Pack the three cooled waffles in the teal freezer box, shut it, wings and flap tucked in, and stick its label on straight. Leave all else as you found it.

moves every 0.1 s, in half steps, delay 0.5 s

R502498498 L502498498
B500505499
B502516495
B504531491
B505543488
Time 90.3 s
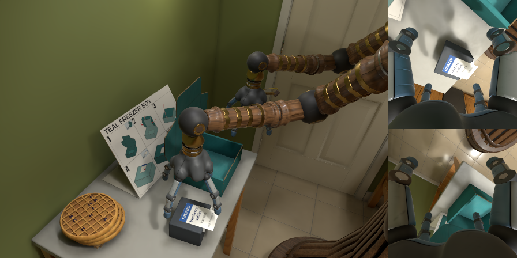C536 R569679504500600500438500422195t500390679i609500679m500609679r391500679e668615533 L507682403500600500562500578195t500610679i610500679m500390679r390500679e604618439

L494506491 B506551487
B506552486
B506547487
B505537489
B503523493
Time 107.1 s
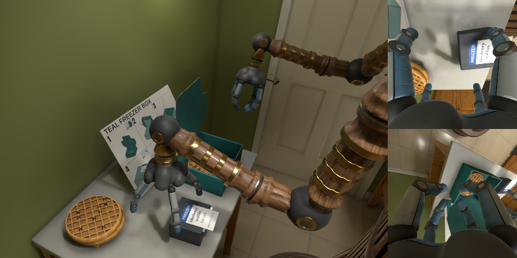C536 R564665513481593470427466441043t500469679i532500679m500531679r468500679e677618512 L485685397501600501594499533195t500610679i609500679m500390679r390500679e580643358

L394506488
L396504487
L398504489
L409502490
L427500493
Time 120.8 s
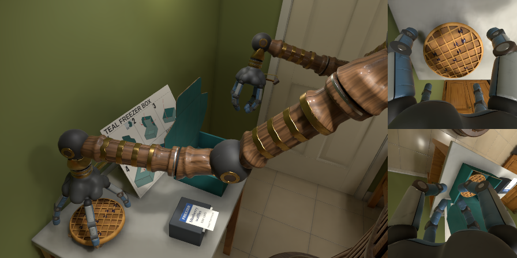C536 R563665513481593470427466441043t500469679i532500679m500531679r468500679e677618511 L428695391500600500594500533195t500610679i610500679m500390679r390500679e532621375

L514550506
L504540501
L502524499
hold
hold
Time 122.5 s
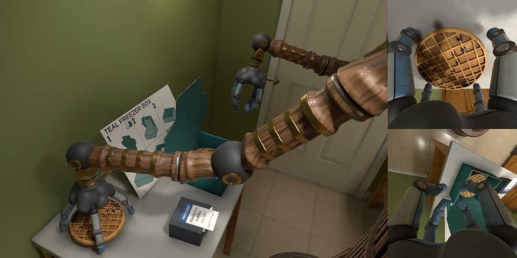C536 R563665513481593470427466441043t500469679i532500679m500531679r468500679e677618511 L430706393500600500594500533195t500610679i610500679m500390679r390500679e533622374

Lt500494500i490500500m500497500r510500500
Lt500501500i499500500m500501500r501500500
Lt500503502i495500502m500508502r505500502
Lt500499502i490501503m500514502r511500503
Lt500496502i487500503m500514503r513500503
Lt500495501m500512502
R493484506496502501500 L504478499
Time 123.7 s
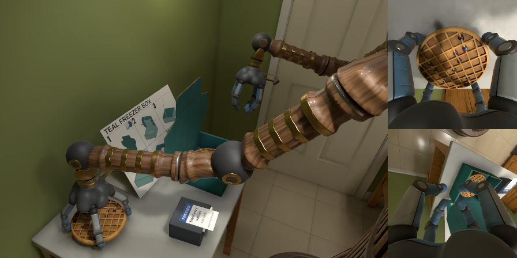C536 R563665513481593470427466441043t500469679i532500679m500531679r468500679e678618511 L431705393500600500594500533174t500599680i596501680m500405680r405501680e533622374

R448422507472508511500 L605488508i491499501
R443426490470508511500 L609494507m500512502r508498501
R438432475470508511500 L609494507
R435436465472508511500e454488501 L609496507
R435440457474508510500e455490497 L609496509
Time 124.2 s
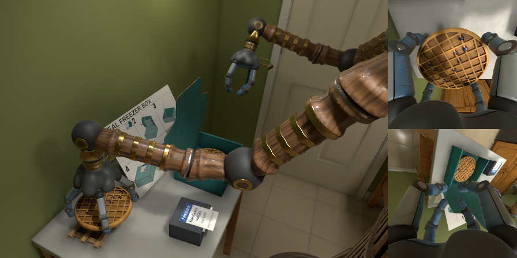C536 R553647521471583453427449454043t500469679i532500679m500531679r468500679e671610519 L439687393499600500594501533174t500598680i594501680m500405680r407501680e541627374

R436442454474508510500e455496490 L609494509m500510501r508498501
R441448457474508510500e459500489 L608494512
R452456464478506509500 L606496518
R467470474485504507500 L602496532
R488486487 L595496547
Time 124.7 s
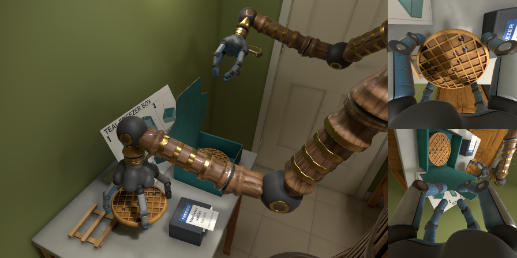C536 R536627517461565435430433475043t500469679i532500679m500531679r468500679e658605522 L468685395499600500594501533172t500597681i594501680m500406680r407501680e564639367

L584496565
L570498579r508499501
L556500590
L546500597
L540498599i492498501
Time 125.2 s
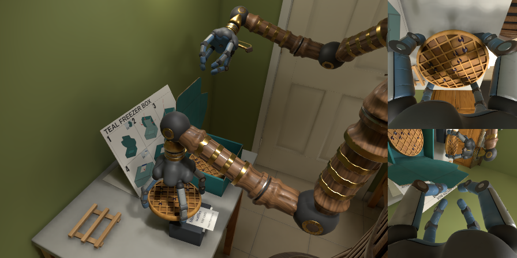C536 R522615507454550426433426492043t500469679i532500679m500531679r468500679e649604520 L496684401499600500594501533170t500597681i593501680m500407680r408501680e584644356

R501498498 L539498597
L537498597
L539498597
L539498597
L537498597i493499501
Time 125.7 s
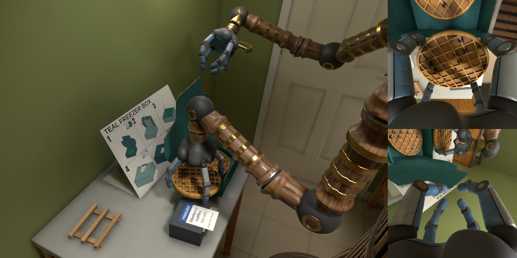C536 R522615508453549426434425492043t500469679i532500679m500531679r468500679e649605520 L512684425500600499594501533169t500596681i593501680m500408680r409501680e587644357

L533498588
L529498575
L521498550
L510498520
hold
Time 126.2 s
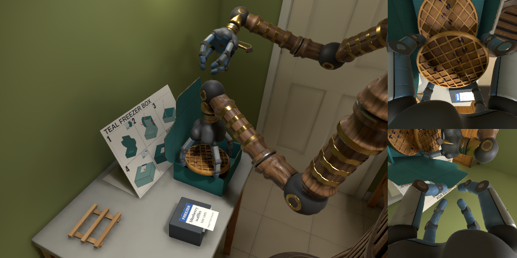C536 R522615508453549426434425492043t500469679i532500679m500531679r468500679e649605520 L523684452500600499594500534169t500596681i592501680m500408680r409501680e582642369

Lr506500501
hold
hold
hold
hold
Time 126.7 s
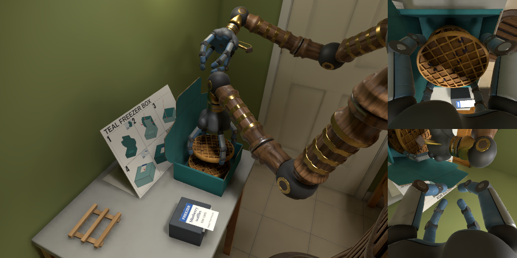C536 R522615508453549426434425492043t500469679i532500679m500531679r468500679e649605519 L529684467500600499594500533168t500596681i592501680m500408680r410501680e579640379

Lr505499501
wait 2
L496524499m501507501
L492548500
L492556500
L492550502
L496542499i494499501
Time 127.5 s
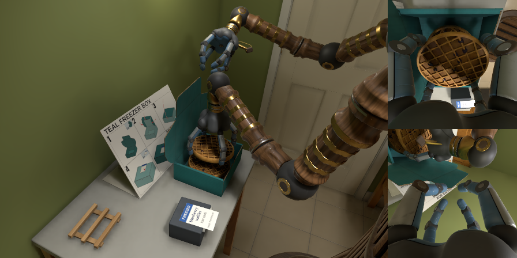C536 R522615508453549426434425492043t500469679i532500679m500531679r468500679e649605519 L528684466500600500594500533167t500596681i591501680m500409680r410501681e579640378

L499530498
L501516496
hold
hold
hold
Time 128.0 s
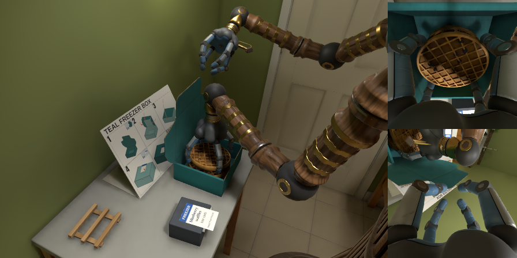C536 R522615508453549426434425492043t500469679i532500679m500531679r468500679e649605519 L527697467500600499594500533167t500596681i591501680m500409680r410501681e579640378

Li496500501m500505501r504500501
L501490498t500499500i499500500m500501500r501500500
L503464497t500501500i501500500m500499500r499500500
L505438494501500502500t500502500i501500500m500498500r498500500
L503422480502502506500t500503500i502500500m500498500r498500500
R500500494 L501422462503504511500t500504500i504499500m500495500r495500500
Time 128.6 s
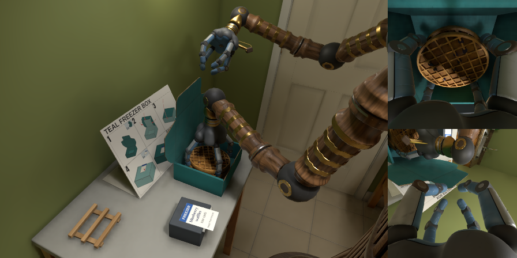C536 R522615508453549426434425492043t500469679i532500679m500531679r468500679e649605519 L526700467500600500594500533166t500596681i591501680m500409680r410501681e579640377

R489510478 L496442439506508519500t500508499i512499499m500489499r488499499
R477522459 L492466419508510527500t500509499i514499499m500486499r485499499
R472528448 L490480409509510529500t500508499i511499499m500489499
R472528448 L490482409509510531500t500505499m500494499r494499499
R474528454500502500500 L490482411509510531500t500502499
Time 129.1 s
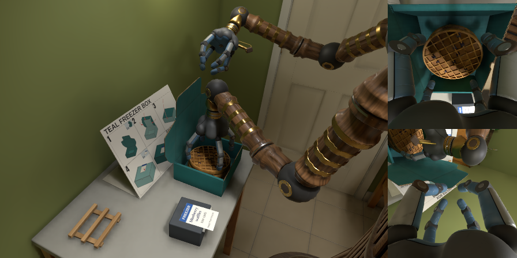C536 R522615508453549426434425492043t500469679i532500679m500531679r468500679e649605519 L527689466498600501595502533170t500598681i593502680m500408680r408501681e580640376

R477526459e485506486 L490482411509510531500t500499499
R481520464e486502489 L490482411509510531500t500499500i501500500
R483516470e487504491 L491484415509510531500
R490510482 L492486425509508529500e553478399
L494488439507506523500
